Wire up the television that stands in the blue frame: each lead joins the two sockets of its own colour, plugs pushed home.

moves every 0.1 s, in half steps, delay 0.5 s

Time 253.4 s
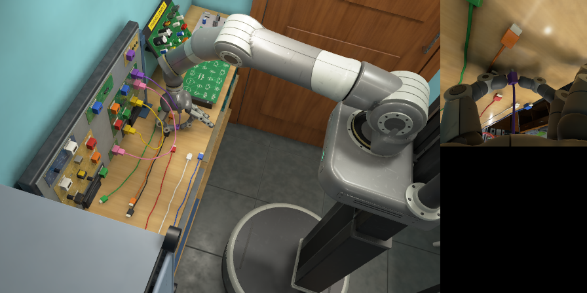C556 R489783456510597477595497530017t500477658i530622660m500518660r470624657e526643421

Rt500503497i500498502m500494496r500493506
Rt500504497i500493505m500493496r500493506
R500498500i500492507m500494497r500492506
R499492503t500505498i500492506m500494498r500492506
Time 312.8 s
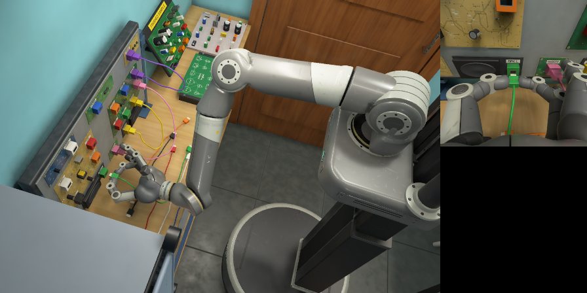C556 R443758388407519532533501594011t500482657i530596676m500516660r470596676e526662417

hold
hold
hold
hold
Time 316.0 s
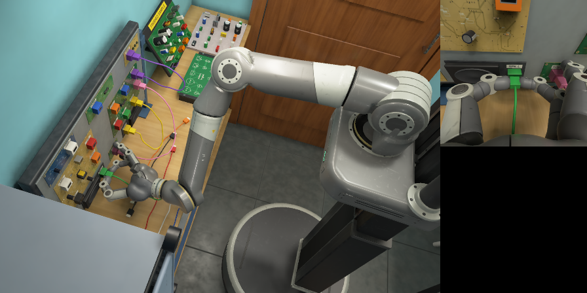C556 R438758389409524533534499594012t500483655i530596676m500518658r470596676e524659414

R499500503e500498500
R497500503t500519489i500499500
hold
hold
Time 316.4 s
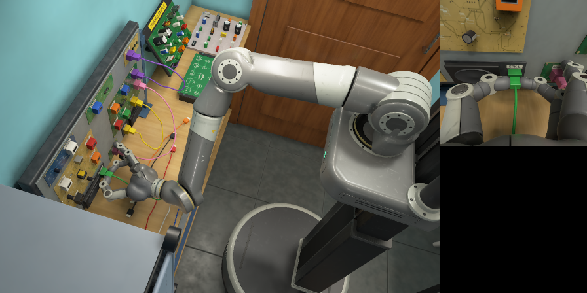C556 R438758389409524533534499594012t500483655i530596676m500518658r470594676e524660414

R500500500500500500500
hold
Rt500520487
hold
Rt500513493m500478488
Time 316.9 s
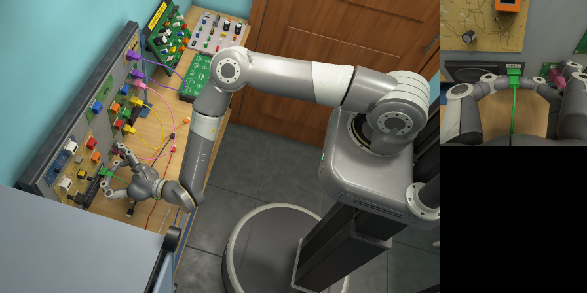C556 R438758389409523533534499594011t500482657i530594677m500517659r470594676e524659414

Rt500502499m500495499
Rt500499500m500501500
Rt500497500m500502500
Rt500496500m500502500
Rt500494500i500506497m500504500r500506497
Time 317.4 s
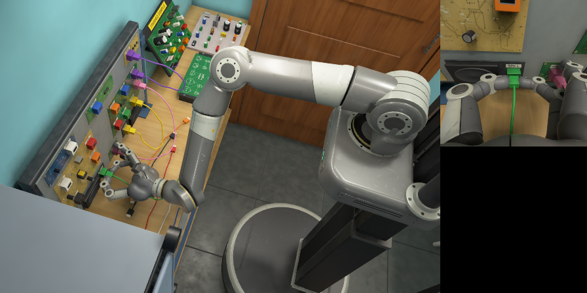C556 R438758389408523533533499594011t500482657i530594676m500517660r470594676e524659415

Ri500516491m500504499r500517491
Ri500520489r500520489
Ri500520488m500502500r500519488
Rt500499501i500516489r500514490
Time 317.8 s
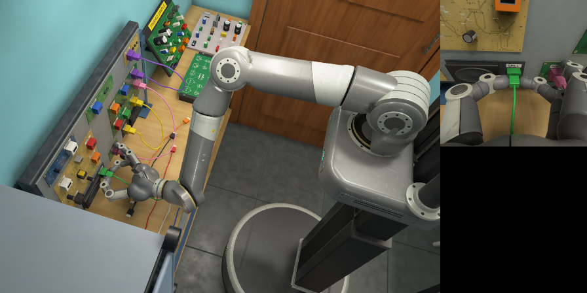C556 R438758389409523533534499594016t500480657i530594676m500519660r470594676e524659414

R504498499498500501500i500510492m500500501r500510492
R512492491492502503500
R522484479489502504500i500503497r500504497
R536478465489500504500
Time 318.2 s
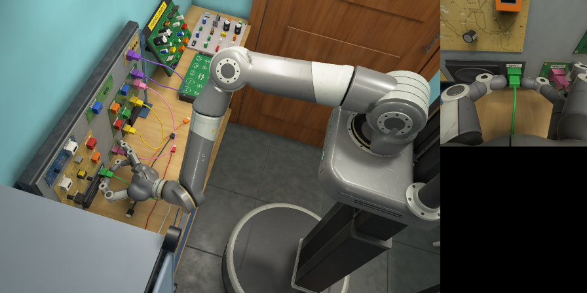C556 R438758389409523533534499594024t500475657i530611668m500523659r470611667e524659414

R545474454491500503500m500499499
R548472446495500504500i500504497
R550474439497500503500
R552472432i500503497
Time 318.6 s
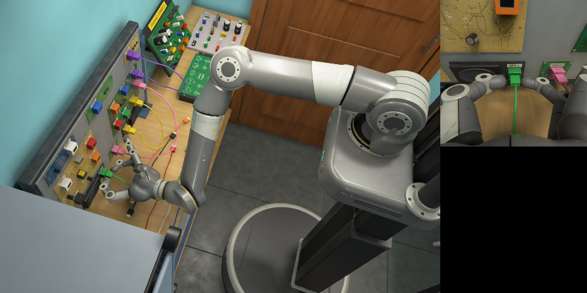C556 R440757388409523533534503594026t500474658i530623659m500524660r470623659e525659415

R559470434500500500500
R566468442499498496500e504518501
R573470461497496491500e505498515
R578476486491490482500
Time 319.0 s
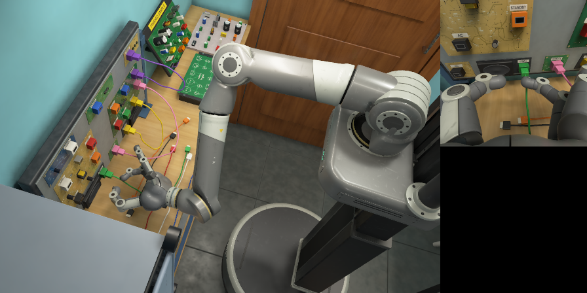C556 R450751377408523531534509594025t500474658i530623658m500523660r470625657e526659418

R578484510487486475500
R576494532485482469500
R569504543484480468500
R563512549485480469500
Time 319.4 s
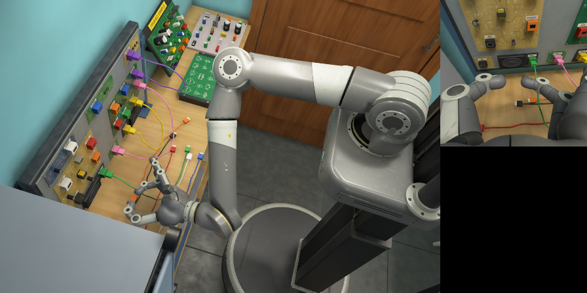C556 R464744363408526530533510594025t500474658i530625657m500523660r470625657e527664418

R562516552486480469500
R563518556488482466500
R564520560490484466500
R566524563490488466500
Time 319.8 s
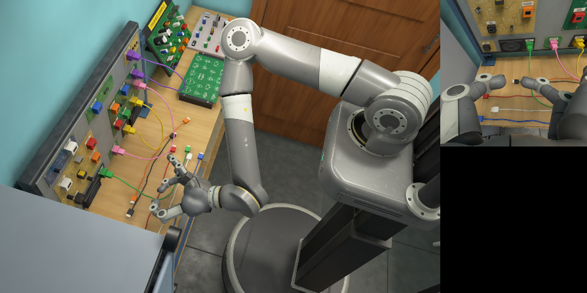C556 R481742366413546515524514596025t500474658i530625657m500523660r470625657e530650429

R568528569491494463500
R572532576491502458500
R575534577491510457500
R576536579492522454500
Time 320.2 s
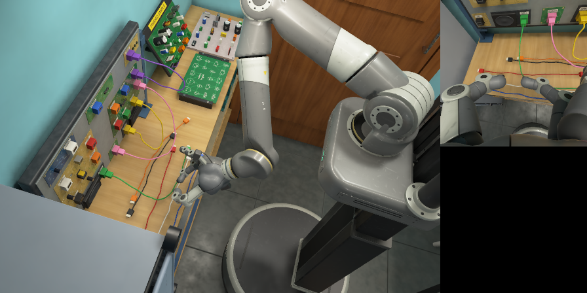C556 R493745375423564500516519597025t500474658i530625657m500523660r470625657e539627440

R571538578492532454500
R565536572493542458500
R558534566494550462500
R550532561493556464500
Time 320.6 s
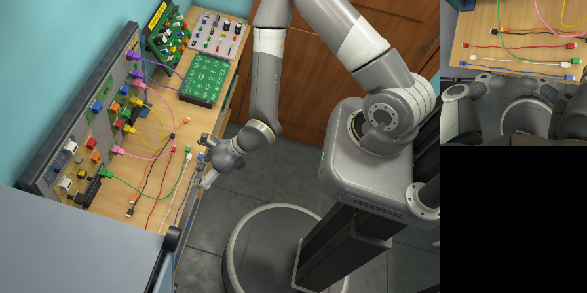C556 R509752390443581492518522596025t500474658i530625657m500523660r470625657e551611447

R543528553493560469500
R535526545494560472500
R532524540493562475500
R528522535492564479500
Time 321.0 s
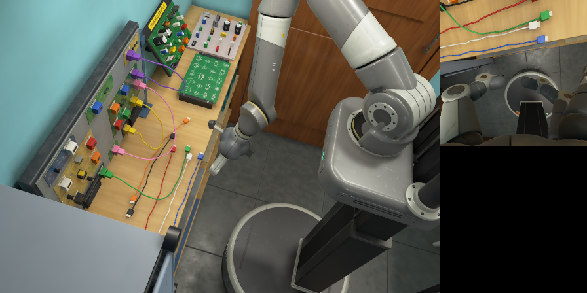C556 R525760406469595495546519587025t500474658i530625657m500523660r470625657e555603446

R522522532493562481500
R519520527490562484500
R508516523490560489500
R496514523488556491500
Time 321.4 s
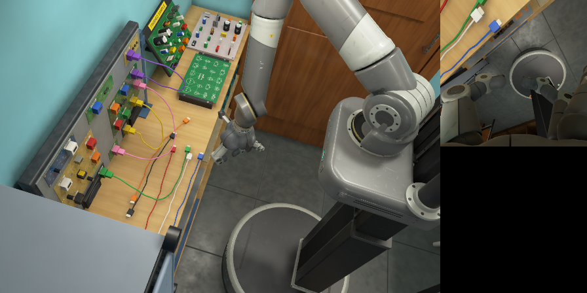C556 R537767418493600497585507552025t500474658i530625657m500523660r470625657e550601441

R475510524488546496500e467516467
R447508524490532497500e459518453
R422506526495518498500
R406506528
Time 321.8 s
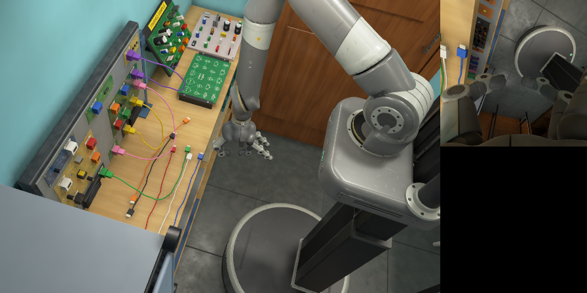C556 R541771424503600492599498510025t500474658i530625657m500523660r470625657e545604436

R399506526
R409506525501500502500
R421506523
R439508518
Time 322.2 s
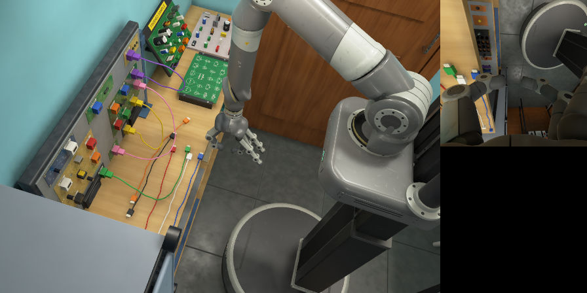C556 R535774429502598482597493475025t500474658i530625657m500523660r470625657e538608429

R458506513
R479502506
hold
hold
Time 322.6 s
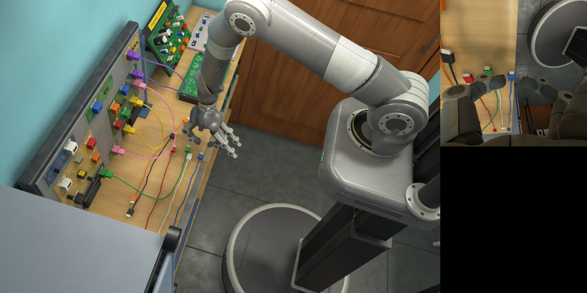C556 R512775436502598481596492472025t500474658i530625657m500523660r470625657e528615415

R502500499500500500500
hold
hold
hold
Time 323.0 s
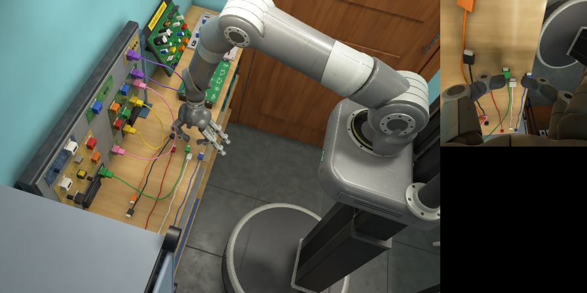C556 R504776438502598481596493472025t500474658i530625657m500523660r470625657e525620412

hold
R501500502
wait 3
R494512502502496499500
R486526503503494501500
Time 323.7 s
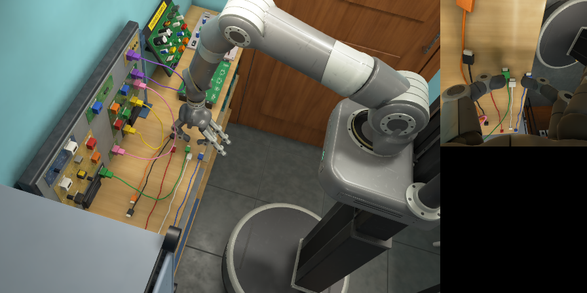C556 R505776438502598481596493472025t500474658i530625657m500523660r470625657e526620412

R484534502503494501500
R488534502503494501500
R492528503
R496520499
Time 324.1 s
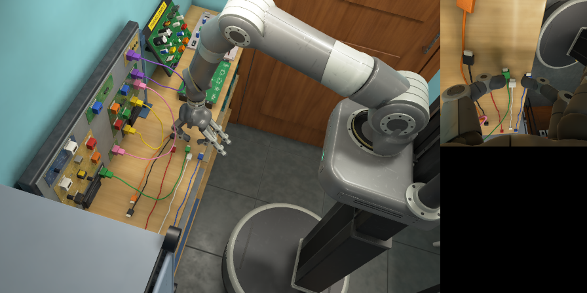C556 R505776438502598481596493472025t500474658i530625657m500523660r470625657e526620412

R497510492
R495502487
R495500481
R496500478
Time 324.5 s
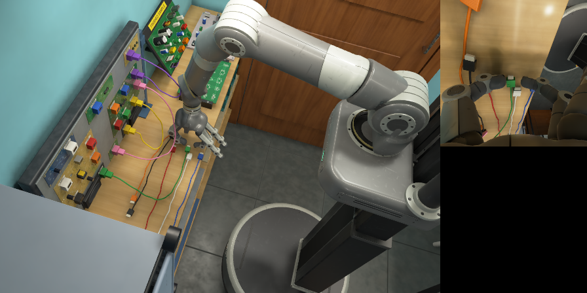C556 R502784439502599483597494477025t500474658i530625657m500523660r470625657e524627412

R497500480
R496502484
R498504490t500501500
R501508496
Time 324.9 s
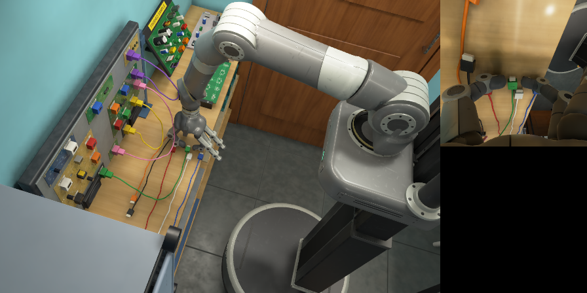C556 R501786437502599483597494477025t500474658i530625657m500523660r470625657e523629411

hold
Rt500500501
Rm500500501
Rt500499502
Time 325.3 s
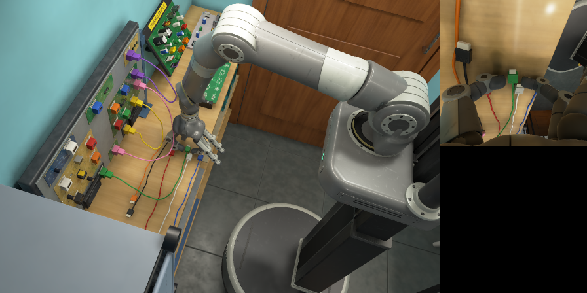C556 R500786433502599483597494476025t500475658i530625657m500523660r470625657e523629409

Rt500503501m500496500
Rt500504501m500495500
Rm500495500
Rt500503501m500495500
Rt500503501m500495500
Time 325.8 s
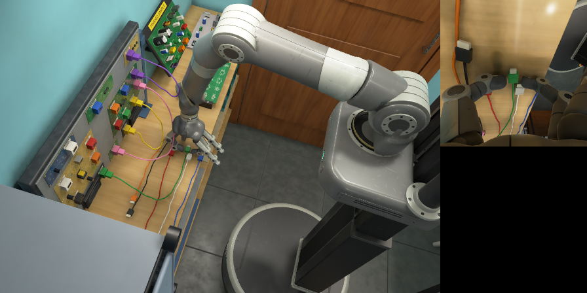C556 R500786433501599484597495476024t500476657i530625657m500523660r470625657e523629409

Rt500498500m500499499
Rt500500499i500497503m500497498r500498502
Rt500502498i500493506m500494496r500494505
Rt500504499m500492496r500493506
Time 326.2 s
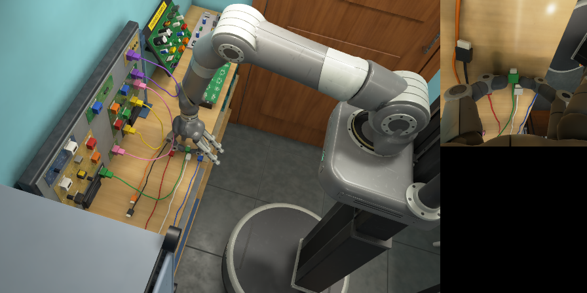C556 R500786433501599484597495476017t500478657i530625657m500519660r470625657e523629409

R502500499i500492506r500492506
R502496499i500492506r500492506
R504490499i500492506r500492506
R508484499t500504499i500492505m500493497r500492505
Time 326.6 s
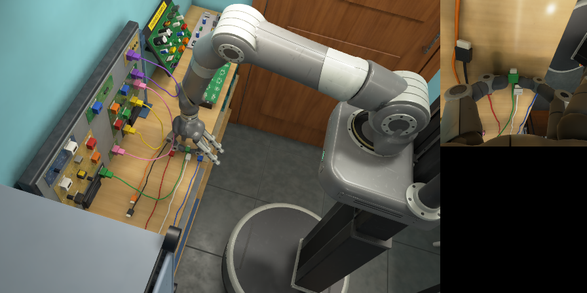C556 R500786433501599484597495477015t500479657i530625657m500517660r470624657e523629409

R514478497i500492505r500492505
R519476495i500492505r500492505
R521478494i500492505r500492505e509470507
R518484496i500492505r500492504e507480508
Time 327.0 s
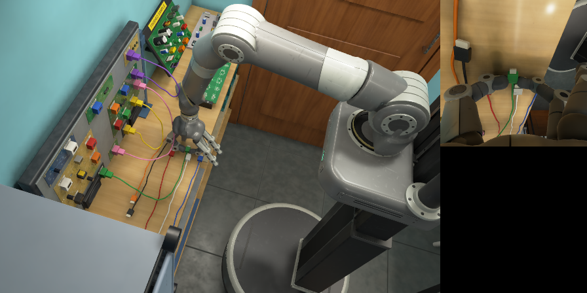C556 R500786433502599483597494476013t500479657i530616664m500516659r470615665e523629409

R510492498499500498500e503490503
R504498499e500500500
Ri500499500r500496501e499500498
hold
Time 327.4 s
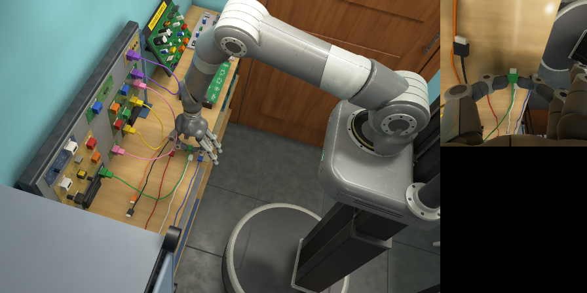C556 R503781432502599483597494476013t500479657i530606671m500516659r470606671e524623409

R502498499
R515496495504494499500i500498500
R529490487508486499500
R544482480511480500500i500497501
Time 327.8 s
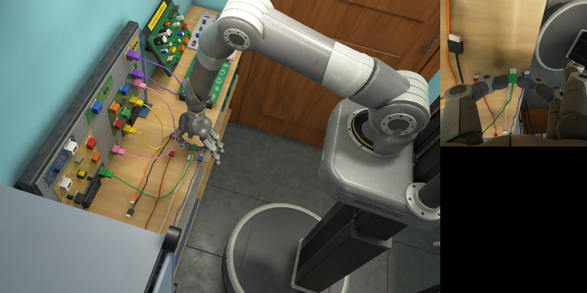C556 R505779431502599483597494477013t500479657i530598675m500516659r470598675e525620410

R551476475516476503500
R537470472523474504500
R515466471528472507500
R487462471536472510500
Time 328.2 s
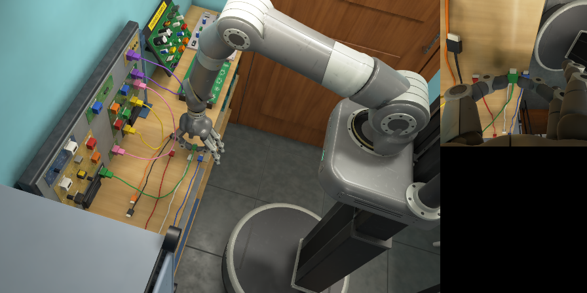C556 R507779431503599484597493478013t500479657i530597675m500516659r470594676e525619409

R467456474542474515500
R450452474545478518500
R440450475546480521500
R430446477549480525500
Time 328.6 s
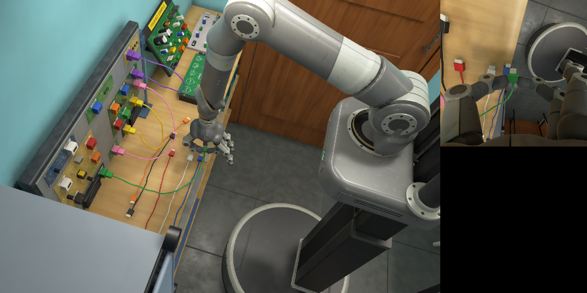C556 R516774426502600498600497495013t500479657i530595676m500516659r470594676e527609406

R427444480550480526500
R422438479548480527500
R418432481548478527500
R417428482546476526500
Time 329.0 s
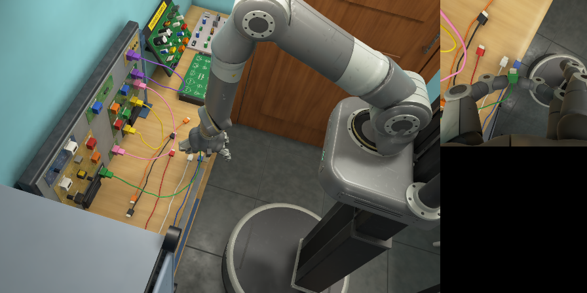C556 R509764421489596526598506516013t500479657i530595676m500516659r470594676e529600392

R415424484543474525500
R419422489543472518500
R423422492542470516500
R425428500542470516500
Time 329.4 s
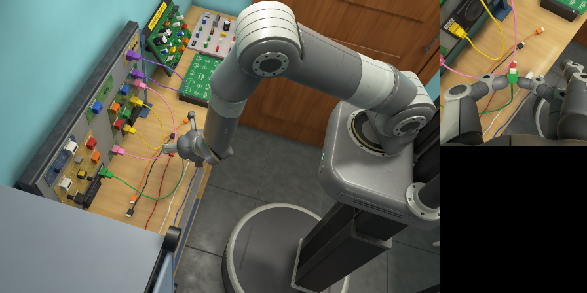C556 R493750417466577554592515536013t500479657i530595676m500516659r470594676e529600368

R429440505542472516500
R431460510537476519500
R433476516526482518500
R442488515515490512500
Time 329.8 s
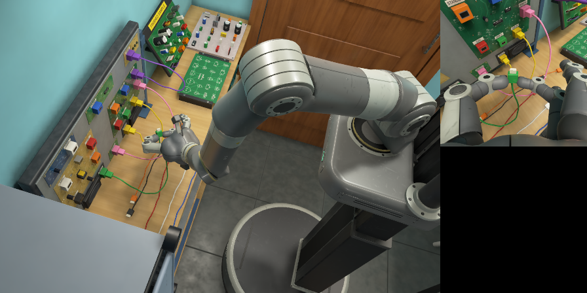C556 R475733413443549566580514559013t500479657i530595676m500516659r470594676e532603351

R456496514507496508500
R477500508
R492500503
hold
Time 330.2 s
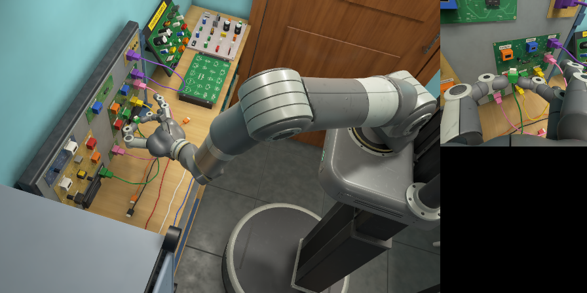C556 R459719414425522563565502576013t500479657i530595676m500516659r470594676e532612343

hold
R492500507m500494498
R483502513499500498500t500503499
R482504515i500501500m500495498r500501500
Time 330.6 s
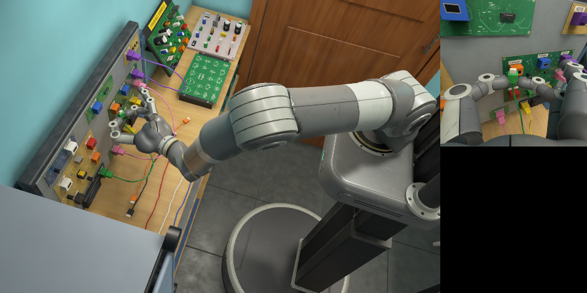C556 R449717416422512561561500579013t500479657i530595676m500516659r470594676e529618344

R485504512i500502499m500495498r500502500
R488504509i500503499r500503499
R487504511t500502500i500504498m500496499r500504498
R490504508i500505498r500504498
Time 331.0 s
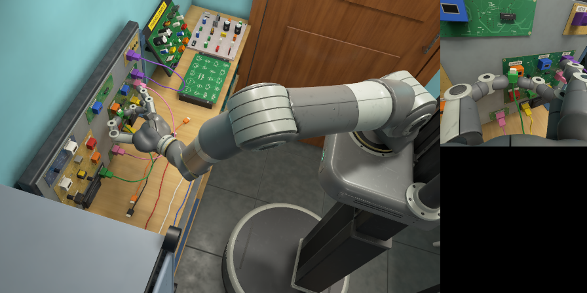C556 R448717417421512561561500579013t500479657i530595676m500516659r470594676e529619344

R496500501i500504498r500504498
R508498493i500504498m500497501r500504498
R519494487i500503498
R517494489r500503498
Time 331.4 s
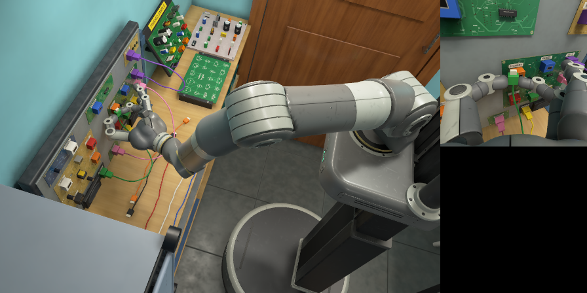C556 R445718420422513561561500579013t500479657i530597675m500516659r470597675e528620346

R509496495i500502499
Rr500502499
hold
hold
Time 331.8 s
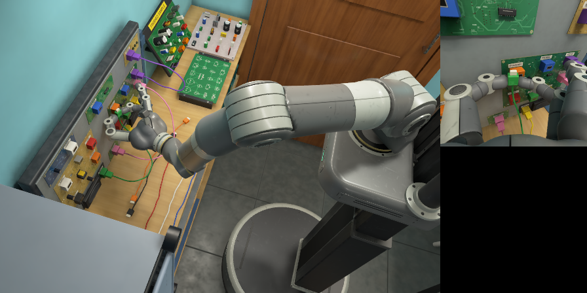C556 R446718419422513561561500579014t500479658i530602673m500516660r470601673e528619346

R503506503489498487500i500501499m500495498
R502516506479496472500t500505498i500497501m500492497r500497502
R503518508474494465500i500495503m500492496r500494503
R507520506471494462500i500493504r500493504
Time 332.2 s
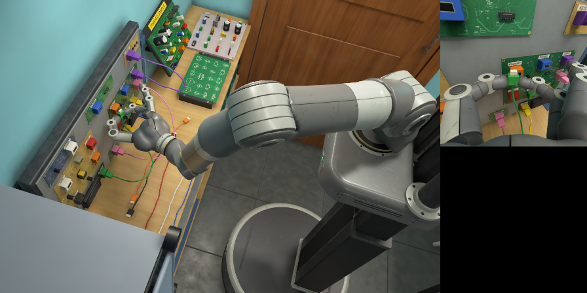C556 R448717418422513561561500579014t500479658i530604672m500516660r470604671e529618345

R507518506470494460500i500494503r500494503
R505518507472492459500t500506498r500495502
R505518507473492461500
R503516508476494464500i500498501
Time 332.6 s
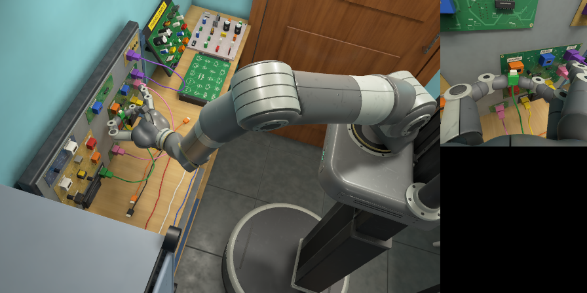C556 R448719418423526558560500580014t500479658i530604672m500516660r470604672e529611350

R497512503485496478500
R491506503
R482502504
R479496508
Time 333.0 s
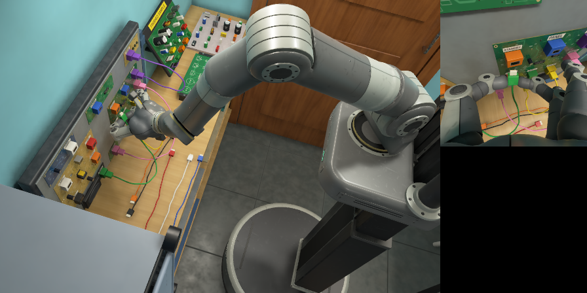C556 R449725420434561544556500583013t500479658i530596676m500515660r470596676e532596364

R485492505
R496490501
R505490496
R509492495500498500500
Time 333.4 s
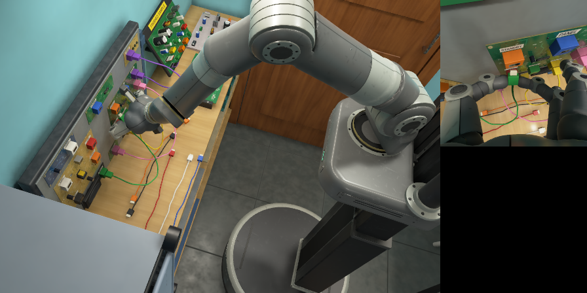C556 R449728420442573537554500584013t500479658i530595676m500516660r470595676e533592371

R511492496500496500500
R512490498
R509488497500498500500
R505486496500496500500
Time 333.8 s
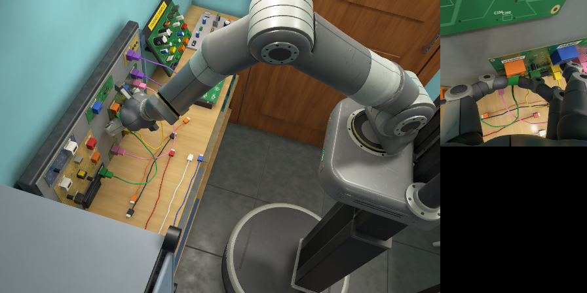C556 R446726421443573537554500584013t500479658i530595676m500516660r470595676e533593371

R502488499500496500500
R499488503
R499488503500496500500
R498488501501496502500
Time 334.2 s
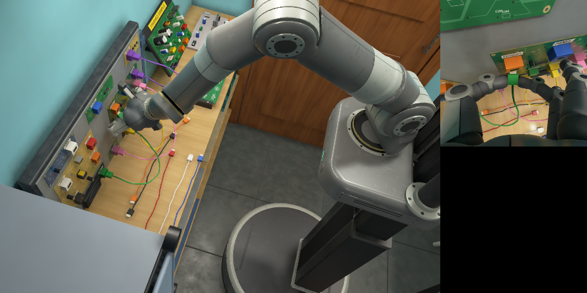C556 R448725420442573536552500585013t500479658i530595676m500516660r470595676e535590372

R501492502507498512500
R501496502513496523500
R500502500515496529500e482526498
R501500502515498531500
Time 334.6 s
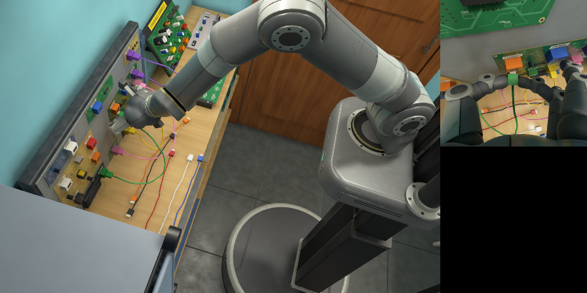C556 R449722420441573534550500587013t500479658i530595676m500516660r470595676e536587374

R501498502515498531500
R500498500515496531500
R498500501515496531500
R498500501515498531500
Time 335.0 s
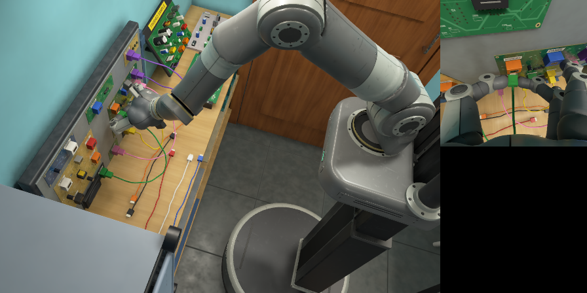C556 R448721420432564537547499588013t500479658i530595676m500516660r470595676e536588376

R498498501515498531500
R500498500513496529500
R506502500509498518500
R512504498
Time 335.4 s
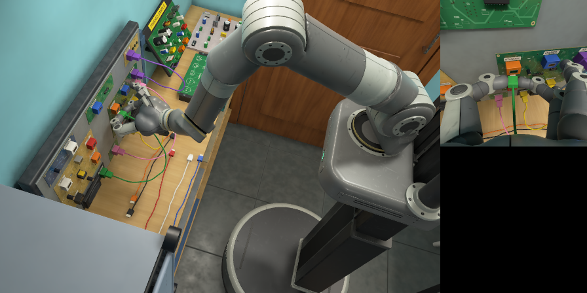C556 R448720421419542541545500589013t500479658i530595676m500516660r470595676e531596374

R509502497501500502500
hold
hold
hold
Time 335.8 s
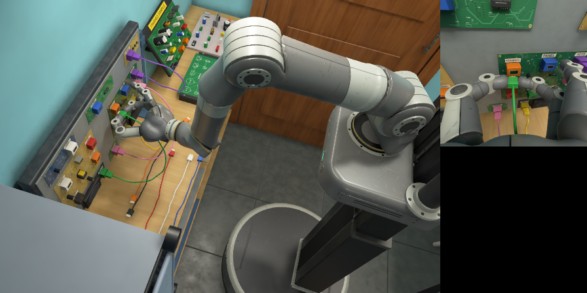C556 R448720421412521542543500590013t500479658i530595676m500516660r470595676e525609372

hold
R521500494t500507495i500503499m500489495r500502499
R541500489t500514492i500506497m500479489r500506497
R556500484t500520487m500470480r500505498e503496486
